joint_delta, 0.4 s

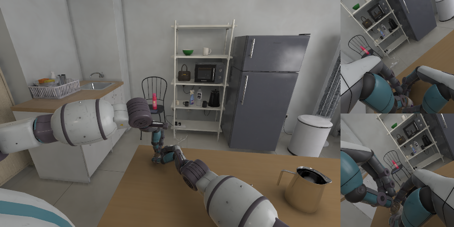R joints 95 -13 -92 71 -134 15 -84, 552 610 31, -46 80 -39, 87 50 0, 24, tips 22 34 153, 30 78 154, 6 80 154. L joints -24 76 55 123 -129 75 -119, 549 609 83, 0 1 -100, -80 -59 0, 7, tips 32 -46 151, 30 -74 154, 5 -71 152. Torso joints 394. Camera 206 72 531, 57 72 -40, 79 -62 0

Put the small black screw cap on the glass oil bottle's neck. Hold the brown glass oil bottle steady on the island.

R506500493497511492498485t501531490i499481493m500489496 L500459519471602393247493t486477491i499522491m501506497
